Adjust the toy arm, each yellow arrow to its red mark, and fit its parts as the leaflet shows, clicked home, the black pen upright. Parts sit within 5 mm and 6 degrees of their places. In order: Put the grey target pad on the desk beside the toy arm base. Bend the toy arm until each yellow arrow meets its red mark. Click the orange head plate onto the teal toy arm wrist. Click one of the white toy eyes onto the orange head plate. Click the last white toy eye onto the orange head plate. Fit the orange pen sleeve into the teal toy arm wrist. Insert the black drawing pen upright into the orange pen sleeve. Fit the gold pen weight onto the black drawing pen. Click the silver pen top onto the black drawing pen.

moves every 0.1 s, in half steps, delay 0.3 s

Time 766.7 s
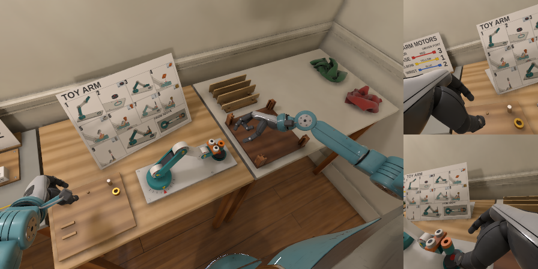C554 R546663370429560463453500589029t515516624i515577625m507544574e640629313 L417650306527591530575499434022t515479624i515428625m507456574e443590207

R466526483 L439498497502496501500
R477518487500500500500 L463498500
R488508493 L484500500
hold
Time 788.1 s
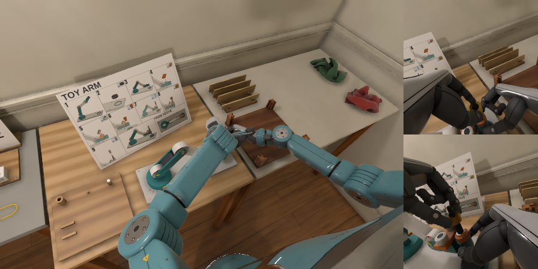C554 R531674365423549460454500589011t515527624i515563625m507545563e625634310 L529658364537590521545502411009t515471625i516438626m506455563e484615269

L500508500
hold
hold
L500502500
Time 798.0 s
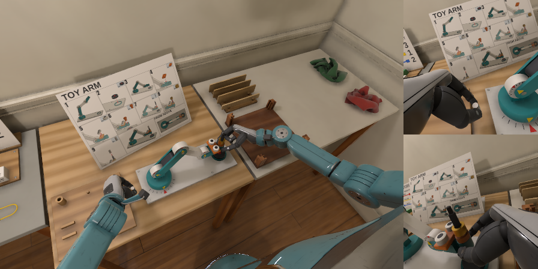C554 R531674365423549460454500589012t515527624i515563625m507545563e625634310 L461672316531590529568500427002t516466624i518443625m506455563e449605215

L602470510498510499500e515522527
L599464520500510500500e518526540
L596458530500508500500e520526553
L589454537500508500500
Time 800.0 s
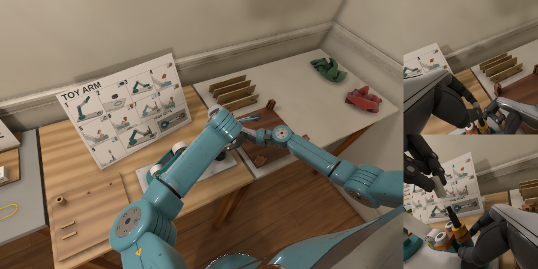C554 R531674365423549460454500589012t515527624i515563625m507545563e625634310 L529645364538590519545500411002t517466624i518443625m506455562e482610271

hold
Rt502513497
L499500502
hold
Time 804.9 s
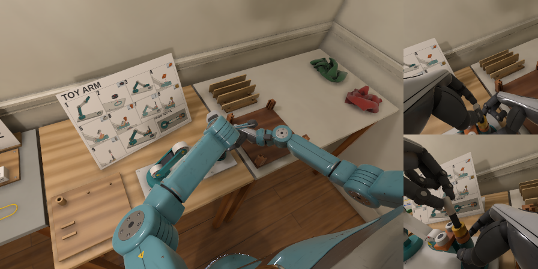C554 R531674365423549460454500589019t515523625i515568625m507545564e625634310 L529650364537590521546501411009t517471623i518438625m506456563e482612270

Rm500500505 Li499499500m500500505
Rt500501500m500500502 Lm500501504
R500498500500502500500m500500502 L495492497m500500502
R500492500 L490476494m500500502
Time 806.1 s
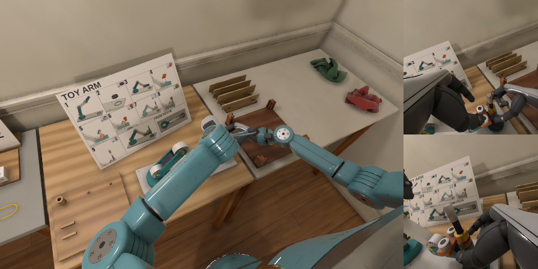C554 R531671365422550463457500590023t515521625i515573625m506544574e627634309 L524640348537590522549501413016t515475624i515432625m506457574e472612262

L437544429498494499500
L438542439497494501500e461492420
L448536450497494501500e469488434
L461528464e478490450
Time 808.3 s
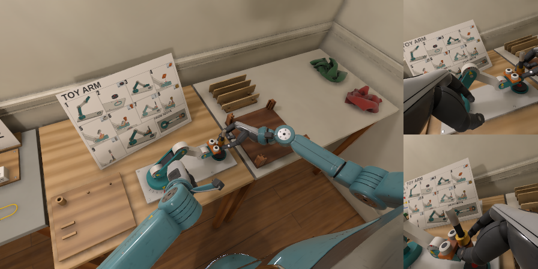C554 R531669365421550464459500591011t515527625i515563626m506544573e629634309 L502653320535591525557500418016t515475624i515432625m506457574e455613229

Rm500500497
hold
Rm500500497
hold
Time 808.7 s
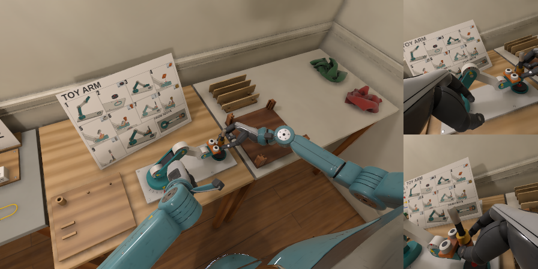C554 R531670365421550464459500591010t515528624i515563626m506544569e628634309 L502653320535591525557500418016t515475624i515432625m506457574e455613229

R500500500
R500496500i501492498m500500497
R500492500
R500492500
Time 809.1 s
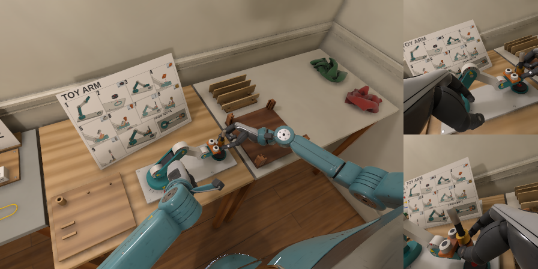C554 R531670365421550464459500591011t515528625i515563625m507544566e628634309 L502653320535591525557500418016t515475624i515432625m506457574e455613229

hold
hold
hold
hold
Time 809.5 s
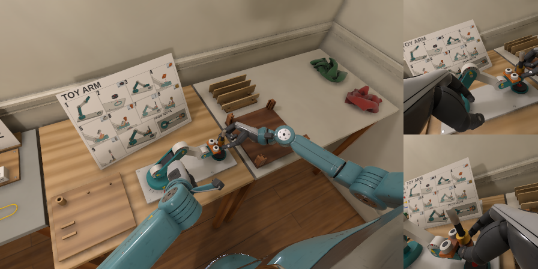C554 R531669365421550464459500591011t514528624i515563625m507544563e629634309 L502653320535591525557500418016t515475624i515432625m506457574e455613229

R501498503 L512492511t500501500i500499500
R501496503 L527484525500502500500
L545472542500504500500
L557462553500506500500
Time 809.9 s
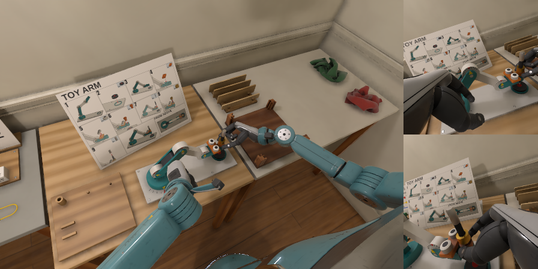C554 R531669365421550464459500591011t514528624i515563625m507544563e629634309 L502653320535591525557500418016t515475624i515432625m506457574e455614230

L564456565500508500500e536498590
L568456571500508500500e540490595
L562462581500508500500
L552474590500508500500
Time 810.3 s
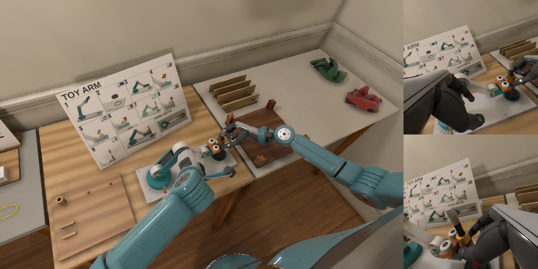C554 R531669365421550464459500591011t514528625i515563625m507544563e629634309 L512647329536590523555500416017t515476624i515431625m506457574e462615244

L536490599500510500500
L523508601503508499500
Rt502510498m500501499 L516528585503506499500
L515540562
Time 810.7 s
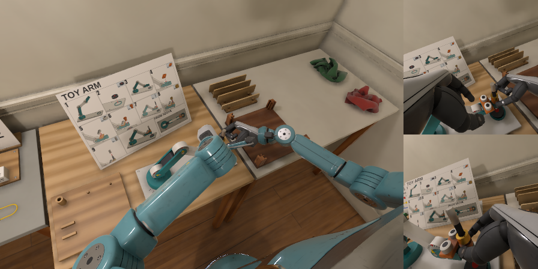C554 R531669365421550464459500591011t514528625i515563625m507544563e629634309 L524640347537591521549500413017t515476624i515431625m506457574e472612263

L517542535
L513538517
L509524505
hold
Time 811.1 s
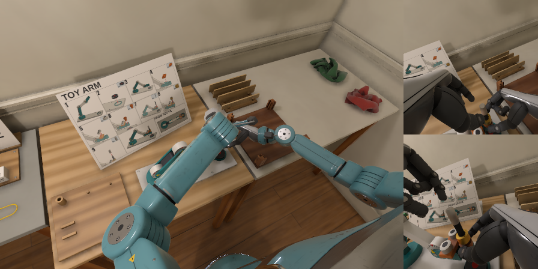C554 R531669365421550464459500591011t514528625i515563625m507545562e629634309 L528646363538591519546500411017t515476624i515431625m506457574e481611271

L500502500500500500500
hold
R500500500
Lt500495500i500504500
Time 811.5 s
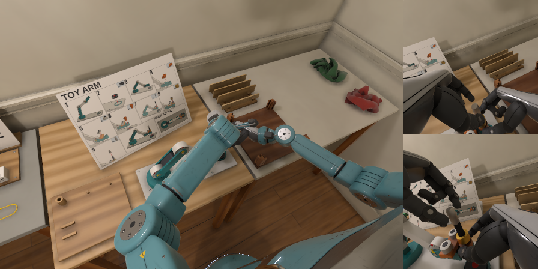C554 R531669365421550464459500591011t514528625i515563625m507545562e629634309 L529650364538590520546500411017t515476624i515431625m506457574e483612271

hold
Lt500495500i500504500
Lt500496500i500504500
Lt500496500i500504500
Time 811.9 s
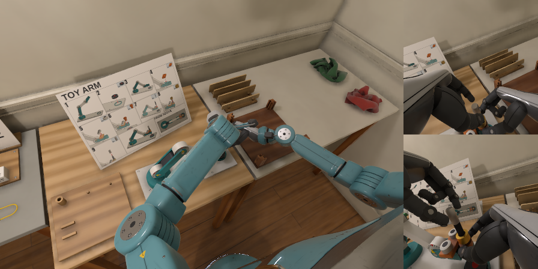C554 R531669365421550464459500591011t515528625i515563625m507545562e629634309 L529650364538590520546500411013t515472624i516433625m506457574e483612271

Lt500496500i500504500
Lt500496500i500505500
Lt499496500i500505500
Lt499496500i500505500
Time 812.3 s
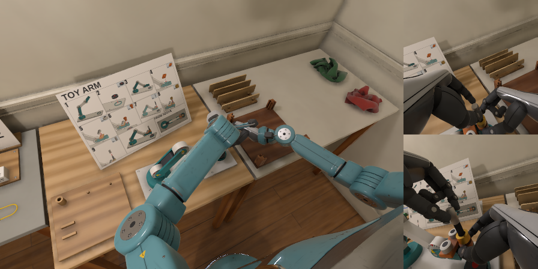C554 R531669365421550464459500591011t515528625i515563625m507545562e629634309 L529650364538590520546500411007t516468624i516437625m506457574e483612271

Lt500497499i500503499
Lt501492497i501508497m500500497
Lt501487495i502512495
L500502500m500500497
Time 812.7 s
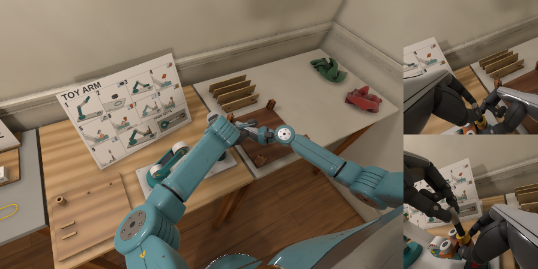C554 R531669365421550464459500591011t515528625i515563625m507545562e629634309 L529650364538590520546500411003t515466625i515440626m506457574e483612271

L500506500t501487496i502512496m500500497e495496501
L500506500m500500497e497496501
Lm500500497
hold
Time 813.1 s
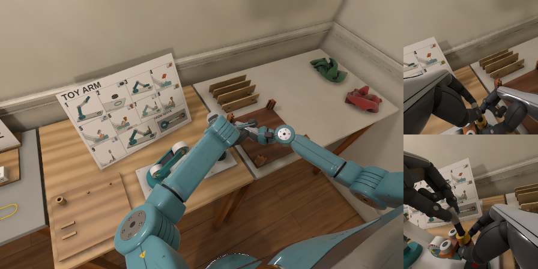C554 R531669365421550464459500591011t515528625i515564626m507545562e629634309 L529651364538590520546500411001t515465624i516441625m506456571e483612271

Lm500500497
hold
Lt501490497i501509497
Lt500497499i500503499m500500501
Lt500501500i500499500m500500502
Lt500501500
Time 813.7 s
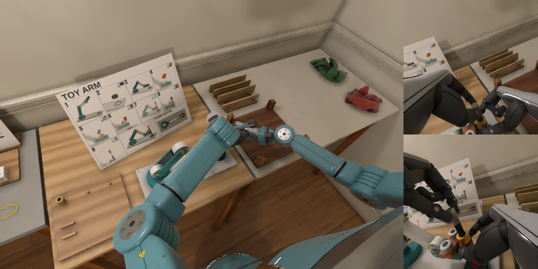C554 R531669365421550464459500591011t514529625i515564626m507545562e629634309 L529651364538590520546500411002t515466624i516442625m506456566e483612271

Lt500501500i500498500
L500502500t500502500i500497500
Lt500506500i500494500m500500501
Lt500509500i500492500m500500502
Lt500506500i499493500m500500502
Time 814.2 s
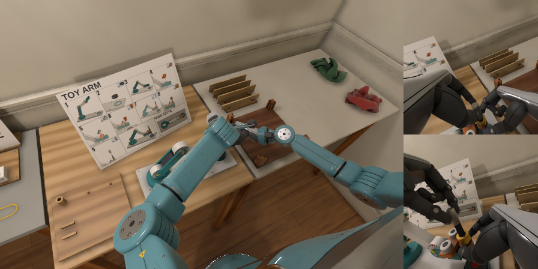C554 R531669365421550464459500591011t514528625i515564626m507545562e629634309 L529651364538590520546500411006t515468624i516439625m506456568e483612271

Lm500500502
Lm500500502
Lm500500502
L500496500m500500502
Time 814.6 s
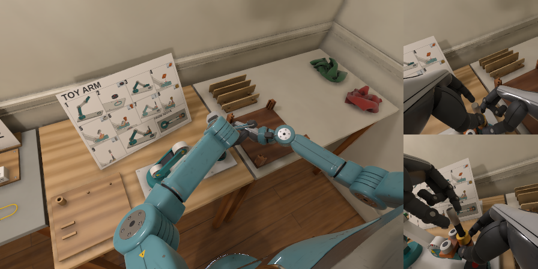C554 R531669365421550464459500591011t514528625i515564626m507545562e629634309 L529651364538590520546500411017t515475624i515432625m507456570e483612271

L493480496m500500502
L486460488
L482452467m500500502
Rt503509498 L480454442500498500500
L480468417500494500500
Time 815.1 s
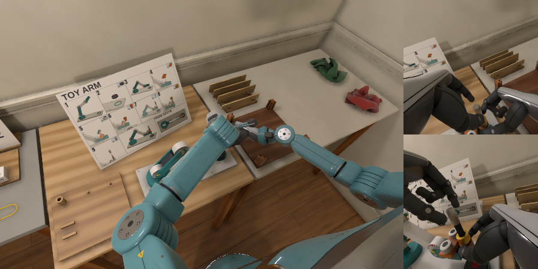C554 R531669365421550464459500591011t514528625i515564626m507545562e629634309 L528648364538590520546500411018t515476624i515431625m507456573e482612271

L479486403500492500500e449514441
L467508401500492500500
L452524406498492499500
L440536415498492499500
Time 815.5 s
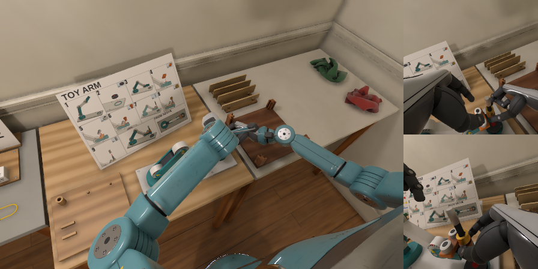C554 R531669365421550464459500591011t515528625i515564626m507545562e629634309 L524640348537590522549501413017t515476624i515431625m507456575e471613261

L434542426497492501500
L437544434497492501500e458494416
L442540444500494500500
L456532456500496500500
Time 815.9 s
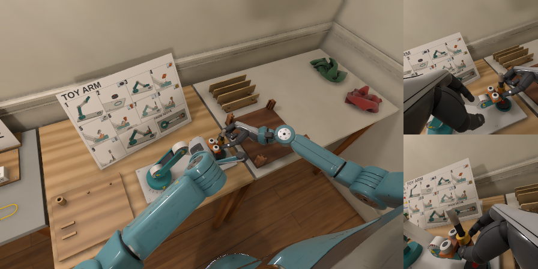C554 R531669365421550464459500591011t515528625i515564626m507545562e629634309 L514645332536590524554501416017t515476624i515431625m507456575e463615247

L469522470
L486510485500498500500
L494504494
hold
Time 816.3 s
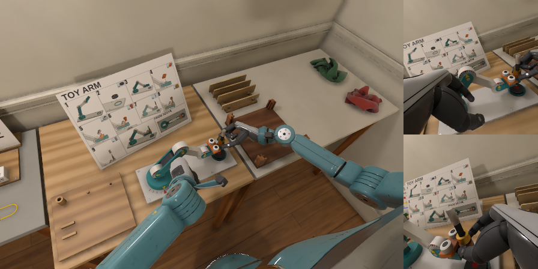C554 R531669365421550464459500591011t515528625i515564626m507545562e629634309 L502653321535590525557501418017t515476624i515431625m507456575e455614229

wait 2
Rt501505499i501495499
Rt500499500i500499500
Ri500501500
Rt500499500i500502500
Rt500499500i500503500
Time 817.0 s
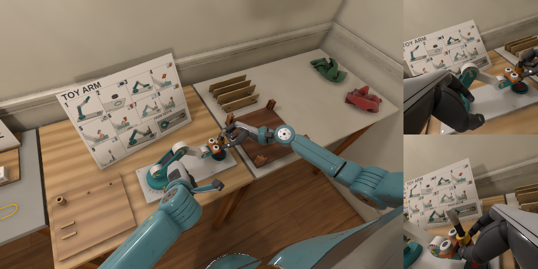C554 R531669365421550464459500591013t515527625i515564626m507545562e629634309 L502653320535590525558501418017t515476624i515431625m507456575e455614228

Rt501498500i500503500
Rt501492500i500508500m500499504
Rt501491500i500510500m500499506
Rm500500507
Rt500497500i500503500m500500506
Rm500500505
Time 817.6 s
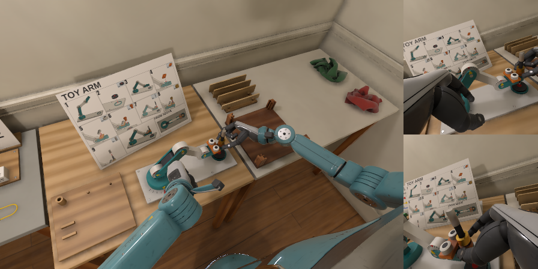C554 R531669365421550464459500591018t515523625i515569626m507545563e629634309 L502653320535590525558501418017t515476624i515431625m507456575e455614228

Rm500499504
hold
hold
R508494502
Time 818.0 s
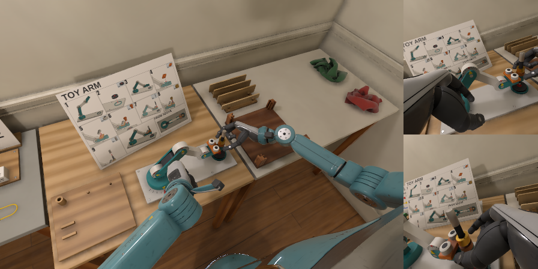C554 R531669365421550464459500591028t515517625i515576626m507544572e629634309 L502653320535590525557501418017t515476624i515431625m507456575e455614228

R522486510
R541474517502500497500
R558460519504498493500
R569448516507498483500
R574440512512496475500
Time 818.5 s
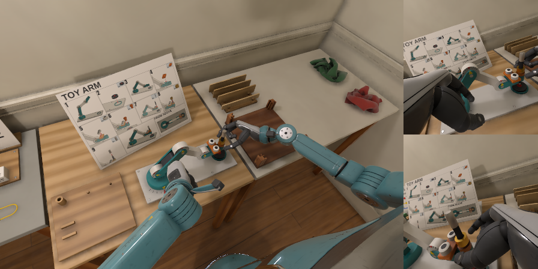C554 R533667366421550464459500591028t515517625i515576626m507543574e630634309 L502653320535590525557501418017t515476624i515431625m507456575e455614228

R572440507514494471500
R567442504514494471500
R555452504512494475500
R540464502509496480500
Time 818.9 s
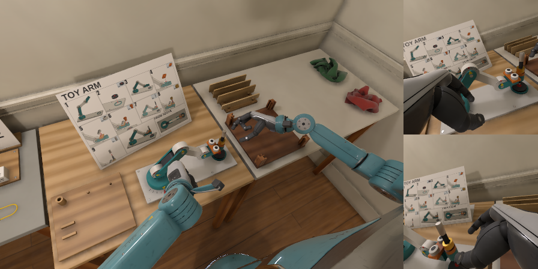C554 R549656370430563467457500590028t515517625i515576626m507543574e647626314 L502653320535590525557501418017t515476624i515431625m507456575e455614228

R524478502504498489500
hold
hold
hold
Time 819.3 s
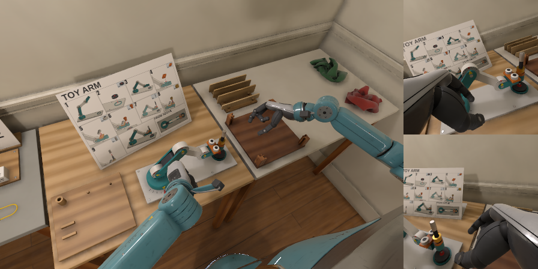C554 R560648370442576471455500589028t515517625i515576626m507543574e655620317 L502653320535590525557501418017t515476624i515431625m507456575e455614228

hold
hold
hold
hold
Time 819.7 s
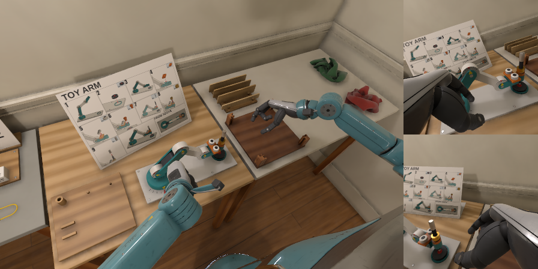C554 R561647370443576471454500589028t515517625i515576626m507543574e655620317 L502654320535590525558501418017t515476624i515431625m507456575e455614228

hold
hold
hold
hold
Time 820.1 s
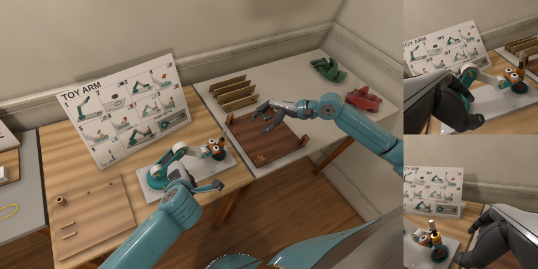C554 R561647370443576471454500589028t515517625i515576626m507543574e655620317 L502653320535590525557501418017t515476624i515431625m507456575e455614228

hold
hold
hold
hold
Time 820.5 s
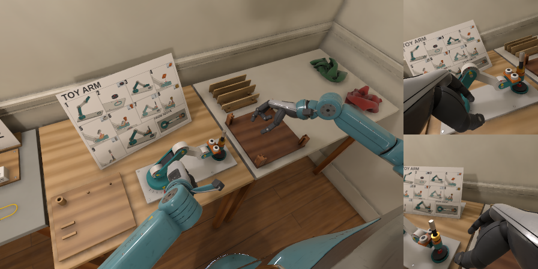C554 R561647370443576471454500589028t515517625i515576626m507543574e655620317 L502653320535590525557501418017t515476624i515431625m507456575e455614228

done
